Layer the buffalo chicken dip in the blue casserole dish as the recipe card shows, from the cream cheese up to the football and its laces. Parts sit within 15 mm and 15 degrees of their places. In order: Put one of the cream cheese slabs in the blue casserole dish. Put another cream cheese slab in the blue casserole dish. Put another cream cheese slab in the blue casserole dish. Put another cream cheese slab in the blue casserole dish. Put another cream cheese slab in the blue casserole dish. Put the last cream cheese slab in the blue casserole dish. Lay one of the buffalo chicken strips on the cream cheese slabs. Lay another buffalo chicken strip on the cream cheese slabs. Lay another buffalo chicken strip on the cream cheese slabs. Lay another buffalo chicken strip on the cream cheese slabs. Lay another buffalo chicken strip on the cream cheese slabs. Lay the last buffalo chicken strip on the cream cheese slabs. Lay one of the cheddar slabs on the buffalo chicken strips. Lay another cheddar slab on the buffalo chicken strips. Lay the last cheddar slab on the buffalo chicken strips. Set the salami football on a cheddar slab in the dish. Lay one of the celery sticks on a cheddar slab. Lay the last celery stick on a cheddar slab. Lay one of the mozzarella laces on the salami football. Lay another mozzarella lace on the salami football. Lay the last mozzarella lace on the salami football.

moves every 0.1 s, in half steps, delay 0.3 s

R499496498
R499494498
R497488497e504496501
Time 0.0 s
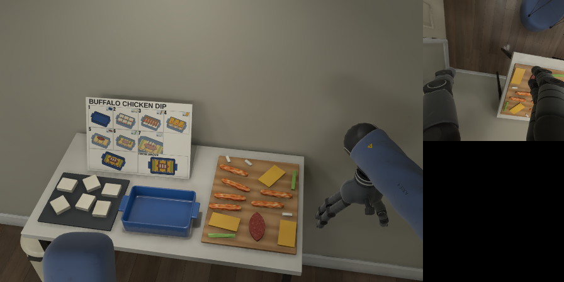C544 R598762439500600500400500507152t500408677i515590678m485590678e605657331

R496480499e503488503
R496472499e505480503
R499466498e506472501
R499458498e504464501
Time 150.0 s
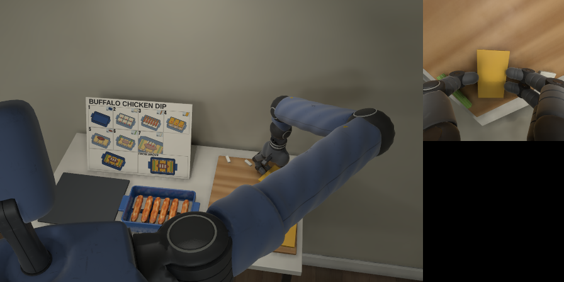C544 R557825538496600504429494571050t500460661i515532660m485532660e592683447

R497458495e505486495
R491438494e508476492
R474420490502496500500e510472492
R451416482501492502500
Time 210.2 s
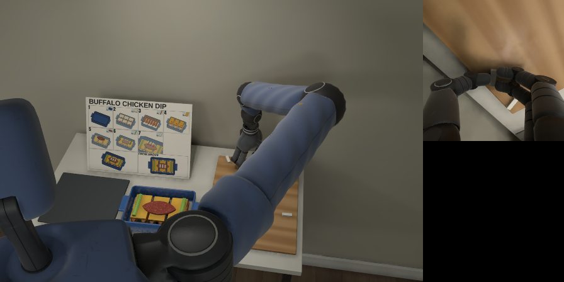C544 R535826556500600500421500438007t500485658i515514659m485514660e567680469

R458414470499512498500
R433436454499518498500e502474499
R413466443498522500500e495488505
R405488439498522500500e488506507
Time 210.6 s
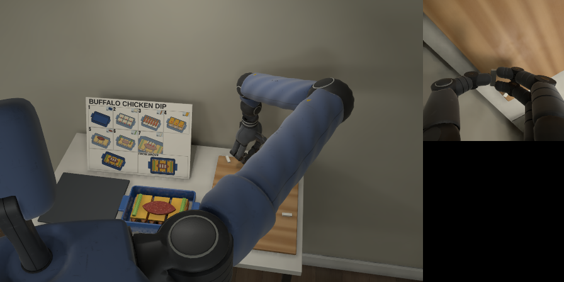C544 R533813554500600501420500440006t500485658i515514660m485514660e572674466

R403498439498524501500e485512513
R404504435498524501500e482516516
R404502435500524502500e480512516
R404502437500524500500
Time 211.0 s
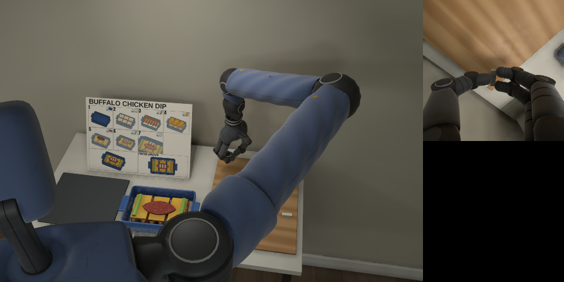C544 R516804543501600501412501453006t500485658i515513660m485513660e573670465

R404502437500524500500
R404504435498524501500
R406502437498524501500e462516524
R404502437500522502500e457512527
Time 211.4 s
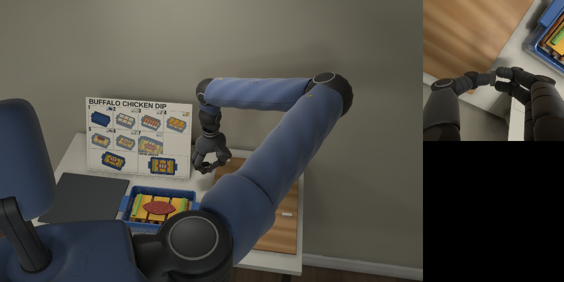C544 R495805530501600501405501470006t500485658i515513660m485513660e569672468

R404502437500522502500e450514529
R406502435500524500500
R405498439500524502500
R410502438498522501500
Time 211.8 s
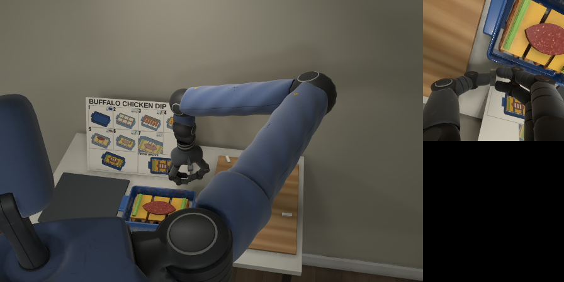C544 R474806517500600500401500488006t500485658i515513660m485513660e560674474

R417500444500520500500e445516526
R436500456500516500500e454512520
R459500472500510502500e471506512
R481498485e489504504
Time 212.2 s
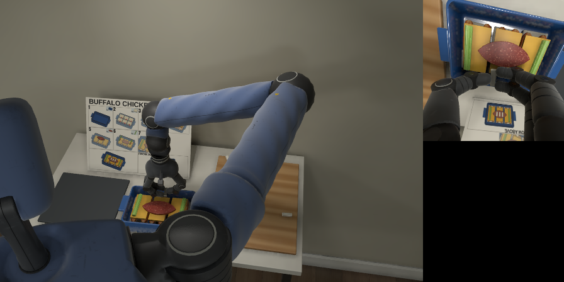C544 R453807503500600500400500506006t500485658i515513660m485513660e548679480

Re502506499
R499498498498500500500
hold
R499496498500500500500
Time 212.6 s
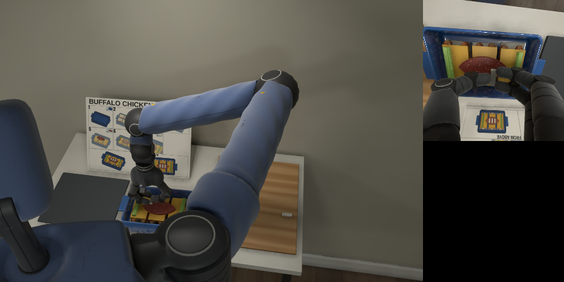C544 R443808497500600500401500515006t500485658i515513660m485513660e540680484

R499498498i500496497
R499510498502500500500
R497524497
R497526497
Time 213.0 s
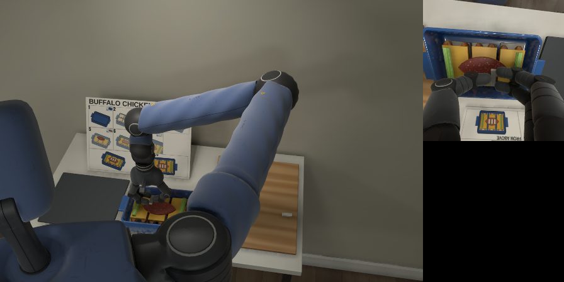C544 R443808497500600499401500515006t500485658i515513660m485513660e540681484

R499520498t500503499i500497499m500497499
R500510498t500501500i500499500m500499500
Rt500499500i500501500m500501500
Rt500498499i500502500m500503500
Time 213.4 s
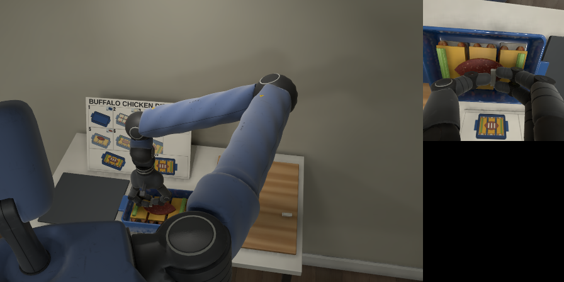C544 R443812497500600500401500515006t500485659i515513659m485513660e539683484

Rt500496499i500504500m500505500
hold
Rt500498500i500503501
R499494498
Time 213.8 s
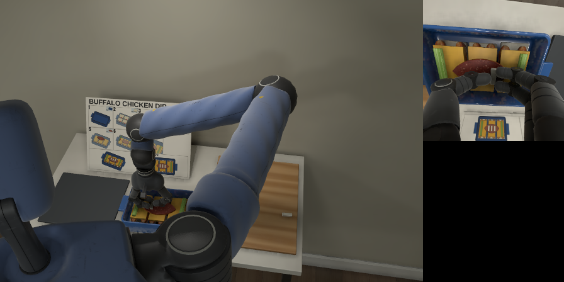C544 R443814497500600500401500515007t500484659i515513659m485514660e540684484

R499482498
R503466497500502500500t500496500i500504500m500504500
R528454496500512500500i500505500
R557452495500522500500e559474475
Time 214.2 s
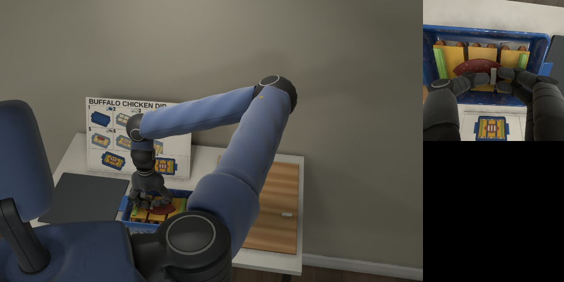C544 R443814497500600500401500515015t500481658i515517660m485518660e540684484

R584468493500530500500e578478463
R598488494500534500500
R602500493500536500500
R600500492500538498500
